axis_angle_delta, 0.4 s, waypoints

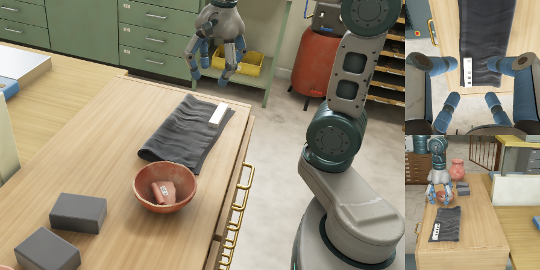R 449 -210 178, 0 0 -100, 65 -76 0, 70, tips 0 -44 158, 44 0 157, 0 44 157, -44 0 158. Camera 312 588 578, 14 -79 -59, -96 -25 11

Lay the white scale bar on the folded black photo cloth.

done
